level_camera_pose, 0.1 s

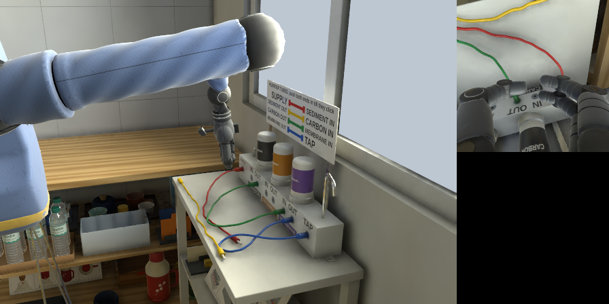R 2 530 1376, 12 98 16, -4 -15 99, 21, tips 0 -22 158, 15 21 160, -15 21 160. Base. Camera 641, 0 33 94, 100 0 0
R500633594512598516496485599021t500500500i500500500m500500500 B500500500

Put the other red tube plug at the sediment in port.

R501632581518597519509479597020
